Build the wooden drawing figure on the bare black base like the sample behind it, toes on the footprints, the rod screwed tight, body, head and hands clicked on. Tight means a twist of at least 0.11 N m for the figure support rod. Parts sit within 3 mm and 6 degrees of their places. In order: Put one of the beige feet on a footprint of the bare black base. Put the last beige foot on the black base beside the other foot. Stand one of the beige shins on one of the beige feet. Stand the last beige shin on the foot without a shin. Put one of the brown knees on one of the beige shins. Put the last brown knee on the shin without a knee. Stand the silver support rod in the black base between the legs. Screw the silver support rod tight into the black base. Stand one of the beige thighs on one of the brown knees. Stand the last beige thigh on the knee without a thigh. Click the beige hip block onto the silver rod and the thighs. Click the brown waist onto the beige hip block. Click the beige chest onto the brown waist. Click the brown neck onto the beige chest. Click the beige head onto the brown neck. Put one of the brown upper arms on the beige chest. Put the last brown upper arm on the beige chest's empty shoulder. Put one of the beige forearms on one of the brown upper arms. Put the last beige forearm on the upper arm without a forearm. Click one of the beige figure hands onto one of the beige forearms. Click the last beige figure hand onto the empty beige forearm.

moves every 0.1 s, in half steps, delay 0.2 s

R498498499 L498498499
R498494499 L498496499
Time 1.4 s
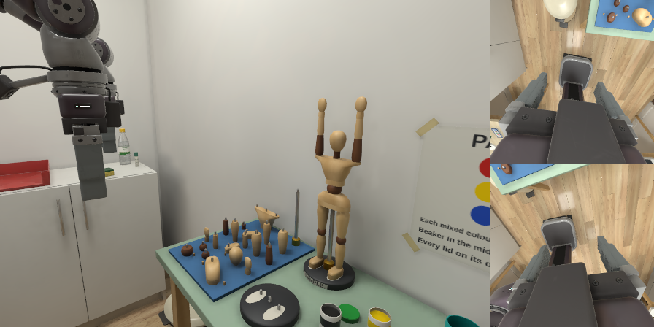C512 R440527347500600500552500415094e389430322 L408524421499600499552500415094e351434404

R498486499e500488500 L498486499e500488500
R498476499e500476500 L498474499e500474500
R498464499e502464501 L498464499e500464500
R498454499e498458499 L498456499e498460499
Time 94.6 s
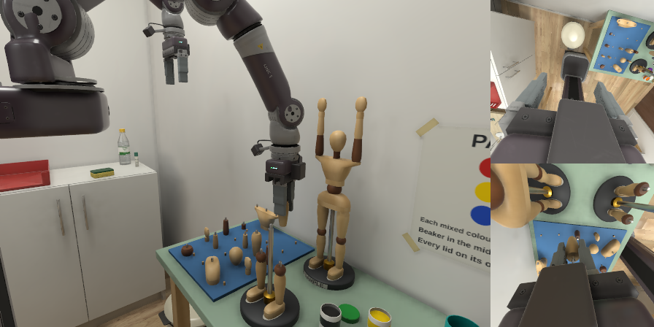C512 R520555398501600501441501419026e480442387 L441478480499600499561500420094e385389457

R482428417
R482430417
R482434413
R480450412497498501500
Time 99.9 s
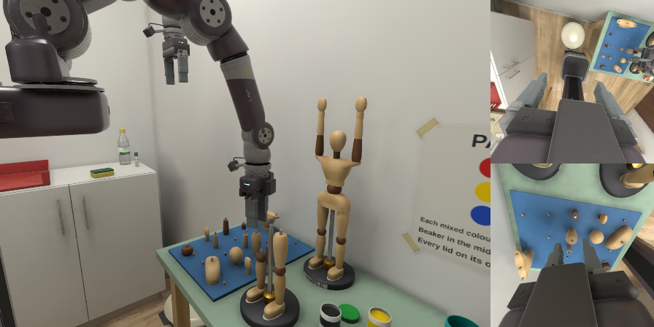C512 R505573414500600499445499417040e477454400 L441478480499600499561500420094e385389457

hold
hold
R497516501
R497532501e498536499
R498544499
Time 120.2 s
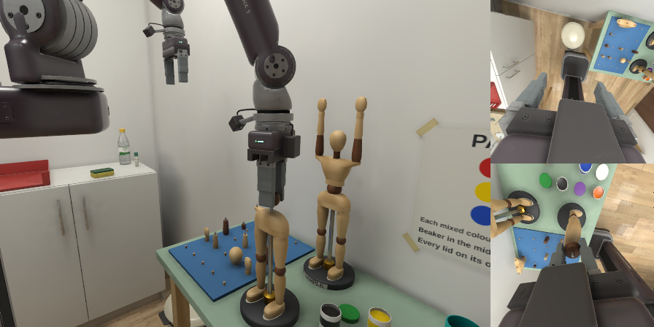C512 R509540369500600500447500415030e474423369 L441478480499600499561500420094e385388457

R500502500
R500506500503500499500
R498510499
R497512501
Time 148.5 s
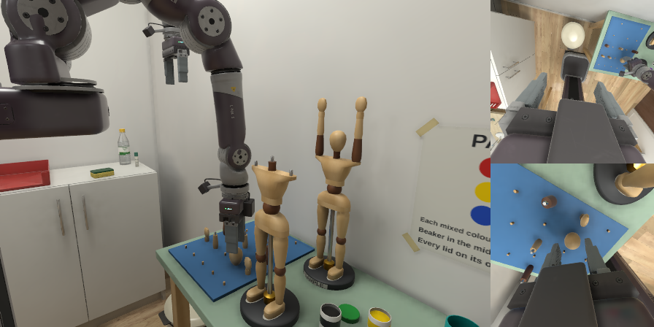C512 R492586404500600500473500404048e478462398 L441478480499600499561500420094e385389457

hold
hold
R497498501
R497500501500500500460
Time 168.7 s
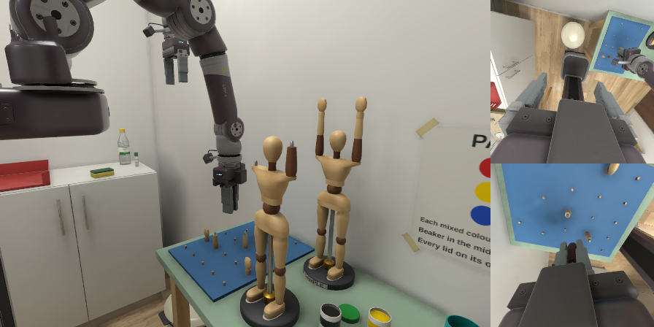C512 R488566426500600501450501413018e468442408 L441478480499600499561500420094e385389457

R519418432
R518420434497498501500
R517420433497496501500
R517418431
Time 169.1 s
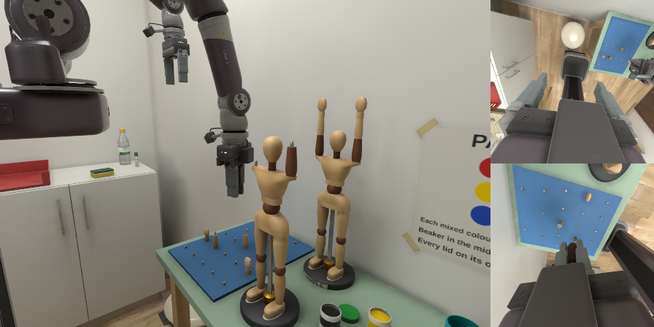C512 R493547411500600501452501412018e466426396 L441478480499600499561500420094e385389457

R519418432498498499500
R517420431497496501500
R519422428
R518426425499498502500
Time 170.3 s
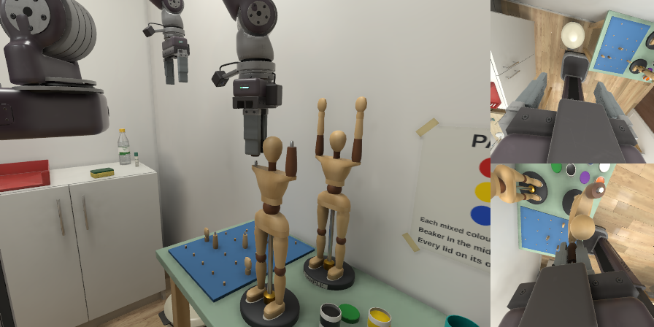C512 R503520378500600500457500410018e459408374 L441478480499600499561500420094e385389457

hold
hold
hold
hold
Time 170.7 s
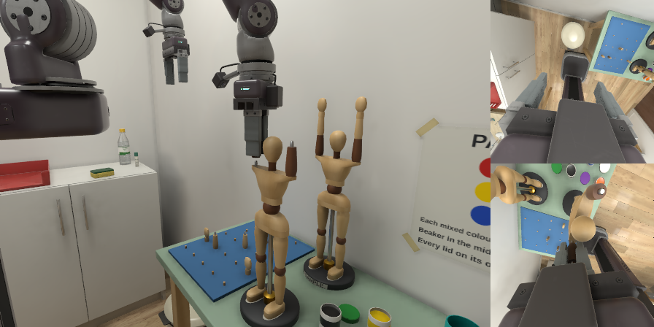C512 R503520378500600500456500410018e459408374 L441478480499600499561500420094e385389457

hold
R496498500
hold
hold
hold
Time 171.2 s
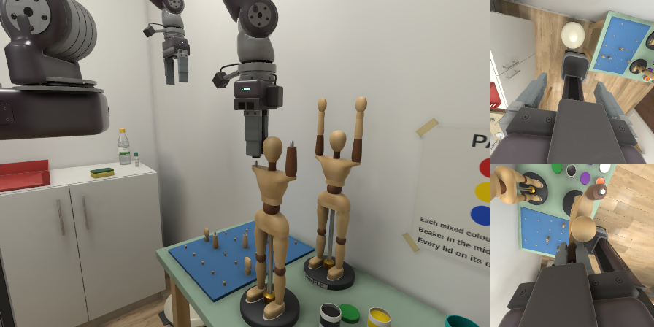C512 R503520378500600500456500410018e459408374 L441478480499600499561500420094e385389457

R498500499
R498506499
R496510498
R496512500
R497508501
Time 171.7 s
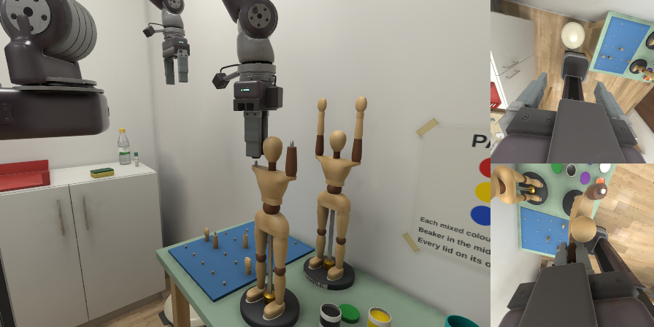C512 R503521378500600500456500410018e460409374 L441478480499600499561500420094e385389457

hold
hold
hold
R496504498
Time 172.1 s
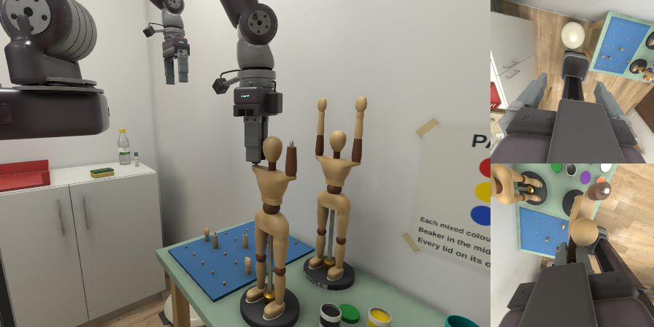C512 R503522378500600500456500410018e461410374 L441478480499600499561500420094e385389457

R496512498500500500510
hold
hold
hold
R497494501
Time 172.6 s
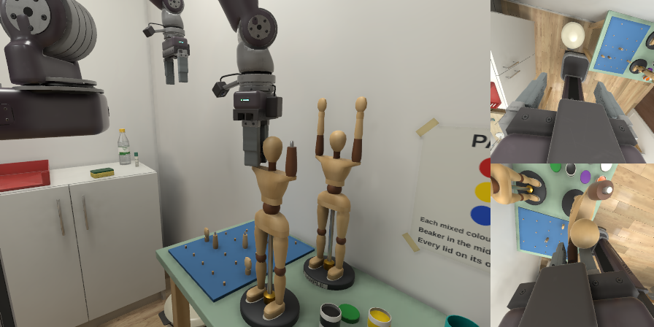C512 R503524378500600500456500410028e462411374 L441478480499600499561500420094e385389457

R497470501
R495444502
R481426509
R463430522
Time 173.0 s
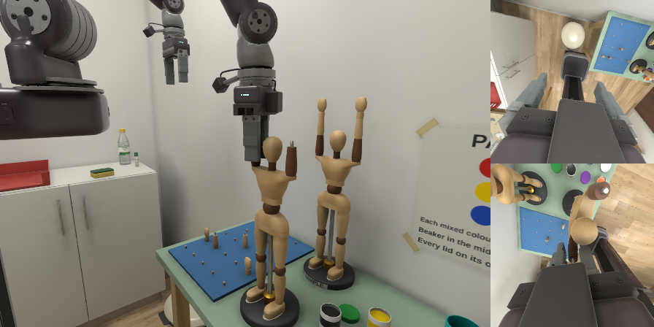C512 R503518378500600500456500410028e458408374 L441478480499600499561500420094e385389457

R452482537e460488514
R448546548
R452580554
R458588554
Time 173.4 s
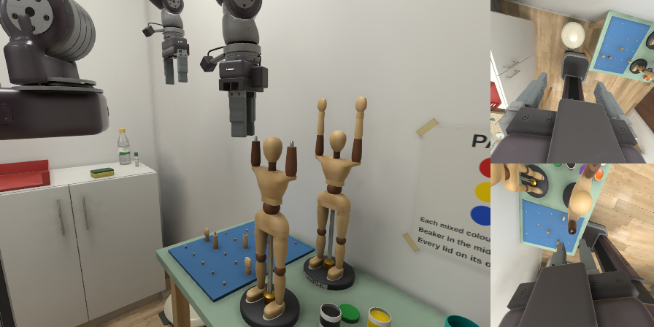C512 R494515385501600500456500410028e450404377 L440477480499600499561500420094e385389457

R465592555
R470592557
R480592559
R491594559
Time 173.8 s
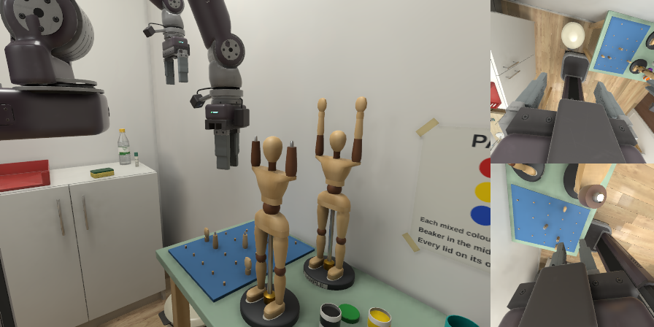C512 R487534397500600499456499410028e458415386 L441478480499600499561500420094e385389457

R504594560503502499500
R514592562
R527588561
R534586559
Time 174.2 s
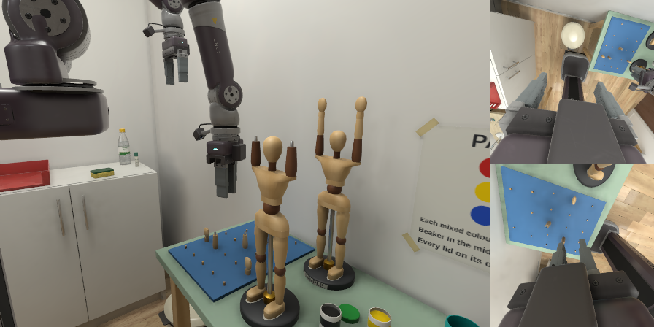C512 R488557411499600499456499410028e466432398 L441478480499600499561500420094e385389457

R541586558
R541580553
R530566538
R514550519
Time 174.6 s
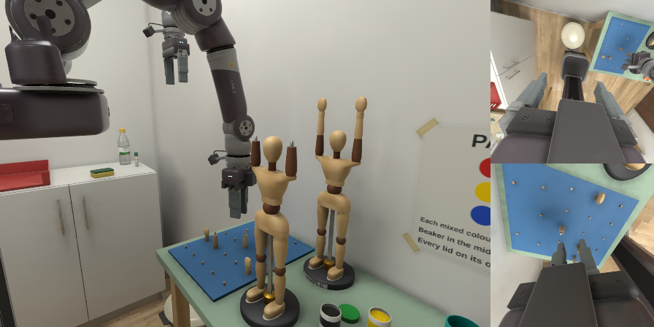C512 R495572422499600499456499410028e473451407 L441478480499600499561500420094e385389457

R504530506
R501512503
hold
hold
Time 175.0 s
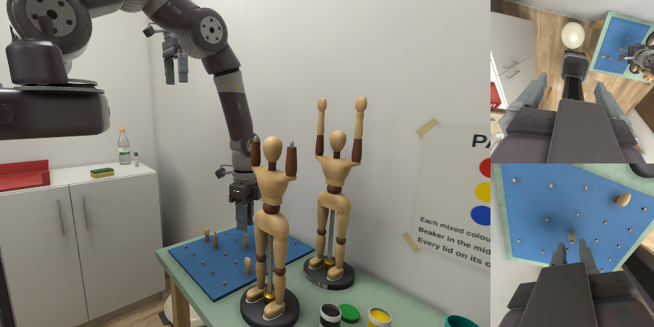C512 R497580424500600500456500410028e474459408 L441478480499600499561500420094e385388457

hold
R498516499
R498536499
R498552499
R498554499
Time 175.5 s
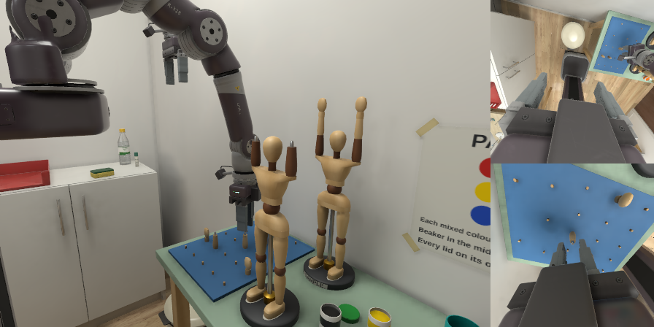C512 R498584424500600500456500410028e474463409 L441478480499600499561500420094e385389457

R498544499
R496530498
R498516499
hold
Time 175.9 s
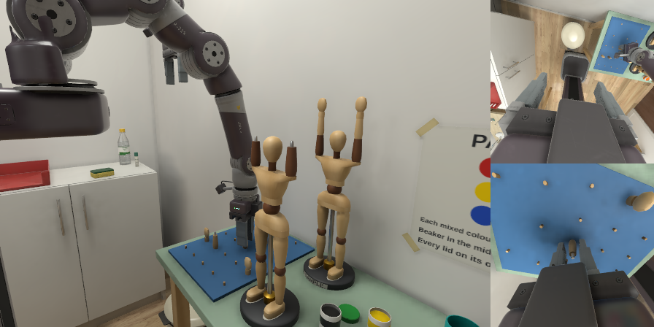C512 R498593424500600500456500410028e475472409 L441478480499600499561500420094e385389457

hold
R498496499500500500472
hold
R498498499
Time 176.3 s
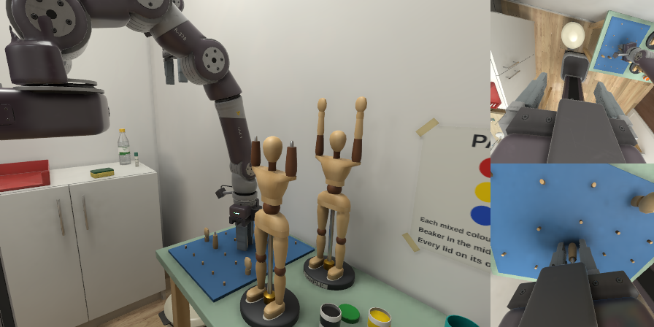C512 R497594424500600500456500410021e475473409 L441478480499600499561500420094e385389457

hold
R498494499
R500472500
R502448496
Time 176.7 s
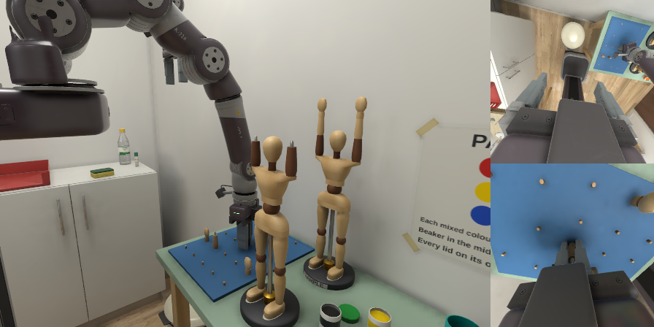C512 R497594424500600500456500410015e475473409 L441478480499600499561500420094e385389457

R509424478
R517412459
R525406450
R524408447e497424455
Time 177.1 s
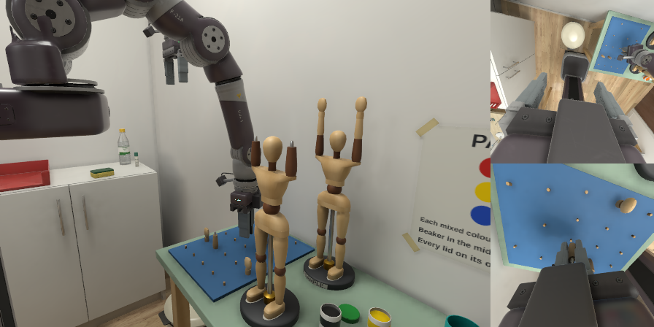C512 R500580420501600501456501410015e476458405 L441478480499600499561500420094e385389457

R523408449e492426456 Le502496501
R523408449
R521406448
R519406447497502501500
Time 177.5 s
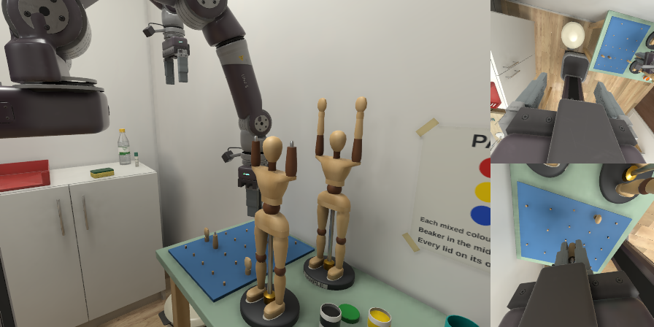C512 R505560410500600501456501410015e475442396 L441478480499600499561500420094e385388457

R518406447
R516406446
R513406447
R513406447
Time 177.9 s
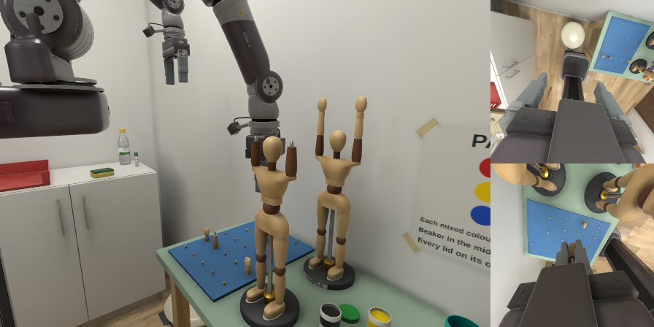C512 R510538397500600501455501411015e471426387 L441478480499600499561500420094e385388457

R513406447
R514408445
R514408441499502502500
R513412436
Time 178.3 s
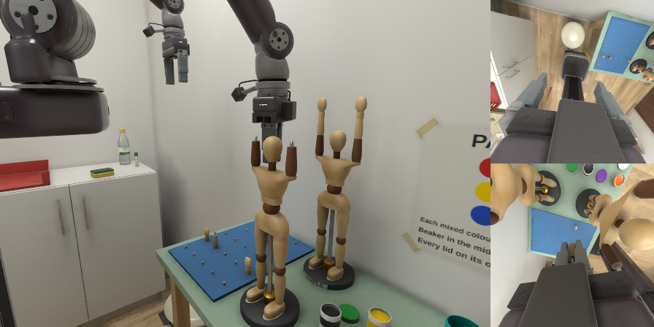C512 R512521388500600501455501411015e465414379 L441478480499600499561500420094e385388457

R510430424
R509448411
R505466403
R503482408
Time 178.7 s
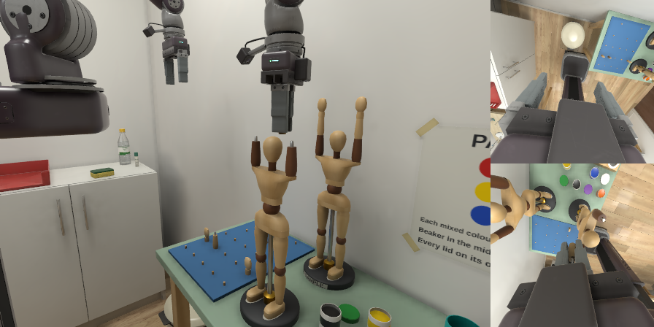C512 R515506372500600501454501411015e460407371 L441478480499600499561500420094e385388457

R501506440
R500522474
R499518493
R498508499
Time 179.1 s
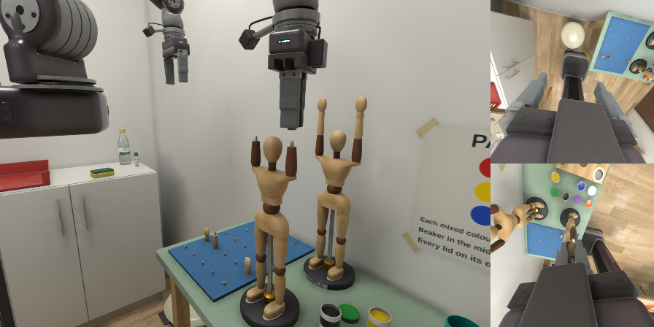C512 R516507359499600501454500411015e462408366 L441478480499600499561500421094e385388457

hold
hold
hold
R496502500
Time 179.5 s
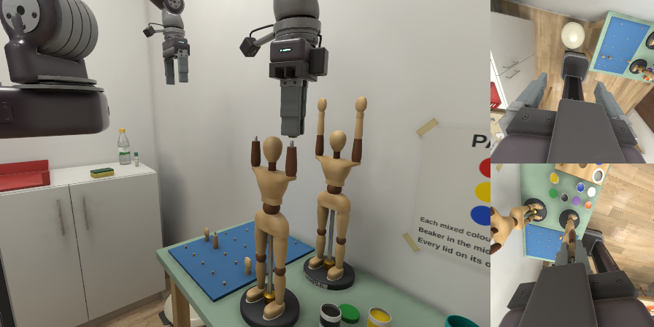C512 R516508359500600500454500411015e462409365 L441478480499600499561500420094e385388457

R496506500
R496510500
R496512500
hold
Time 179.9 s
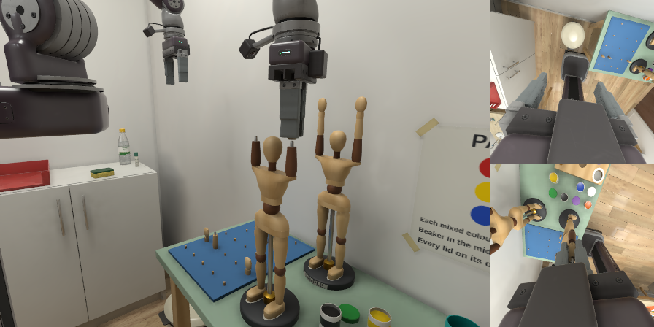C512 R516510359499600500454500411015e463409365 L441478480499600499561500420094e385388457

hold
hold
hold
R497504501
R497508501500502500510
